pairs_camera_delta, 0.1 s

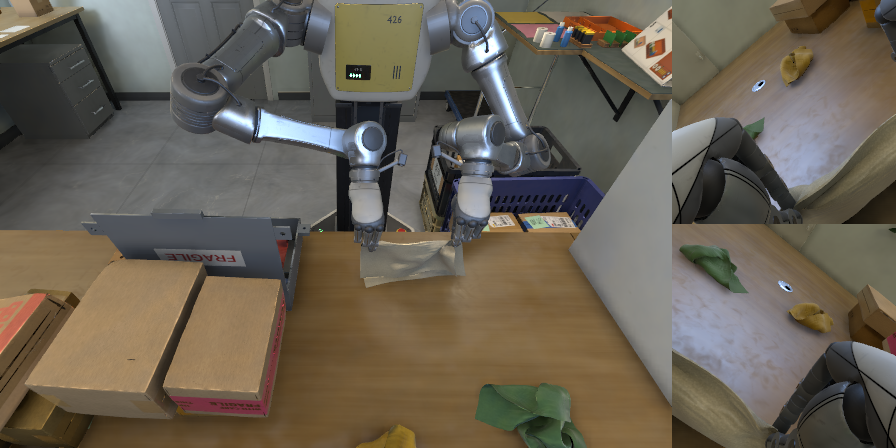R 80 46 795, 1 73 69, 1 69 -73, 0, tips 17 43 133, 18 59 134, 7 49 68, -11 46 61. L 272 34 783, 1 73 69, 15 -68 72, 0, tips 17 -43 133, 18 -59 134, 7 -49 68, -11 -47 60. Base. Camera 682, -1 -72 -69

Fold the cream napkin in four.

R: position x=+0 y=-20 z=-11 rotation rx=+0.1 ry=-0.1 rz=+0.0 thumb thumb_x=+1 thumb_y=+11 thumb_z=-4 index index_x=+2 index_y=-10 index_z=-4 middle middle_x=+0 middle_y=+0 middle_z=+0 ring ring_x=+0 ring_y=+0 ring_z=+0 | L: position x=+0 y=-14 z=-10 thumb thumb_x=+0 thumb_y=-9 thumb_z=-3 index index_x=+1 index_y=+8 index_z=-3 middle middle_x=+0 middle_y=+1 middle_z=+0 ring ring_x=+0 ring_y=+0 ring_z=+0 | base forward=+0 left=+0 turn_left=+0.0
